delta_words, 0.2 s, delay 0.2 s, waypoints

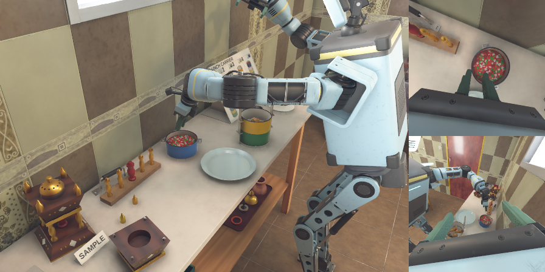R 202 299 1569, -33 27 -91, -89 -40 21, 110. L -95 681 1199, -30 94 14, 43 0 90, 24. Base. Camera 846, 0 52 85, 100 0 0

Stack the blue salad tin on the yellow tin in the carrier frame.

R down 1 tipaway 0 L left 34 down 32 cw 5 tipleft 1 B500500500
